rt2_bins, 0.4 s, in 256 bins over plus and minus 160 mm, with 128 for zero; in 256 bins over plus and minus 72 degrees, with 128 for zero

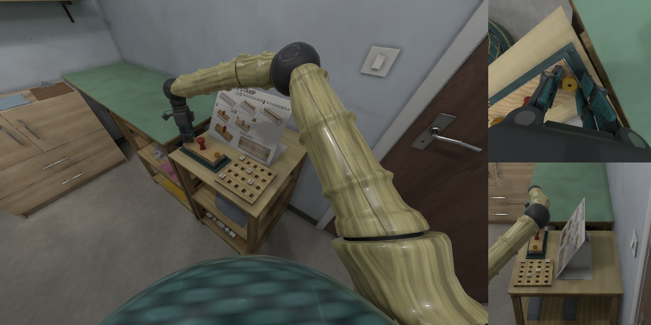R 818 215 73, 0 0 -100, 100 -2 0, 35. Head -5 46. Camera 131 -8 566, 70 -6 -71, -8 -100 0

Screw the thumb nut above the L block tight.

0 128 128 128 128 128 208 175 128 128
